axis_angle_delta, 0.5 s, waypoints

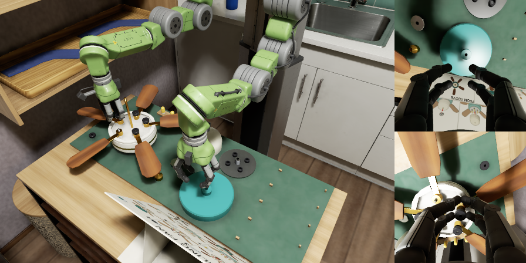R 606 -56 124, 0 -1 -100, -1 -100 1, 0, tips 18 -4 146, 18 8 146, -18 19 147, -18 -18 146. L 535 349 139, 0 0 -100, -50 87 0, 31, tips 19 23 146, 18 -24 147, -18 -23 146, -18 24 147. Base. Camera 812 760 786, -41 -59 -69, -81 59 -3

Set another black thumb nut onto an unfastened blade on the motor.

right position: 0.0 0.0 -0.6; rotation: -0.77 -0.49 -0.41 0.3; thumb: 0.0 0.2 -0.2; index: 0.0 -0.4 -0.1; middle: 0.0 -0.5 -0.1; ring: 0.0 0.5 -0.2
left position: -0.1 -0.1 0.0; rotation: -0.94 -0.15 -0.32 0.2; gripper: 3.1; index: 0.0 0.0 0.0; middle: 0.0 0.0 0.0; ring: 0.0 0.0 -0.1
base: 0.0 0.0 0.0
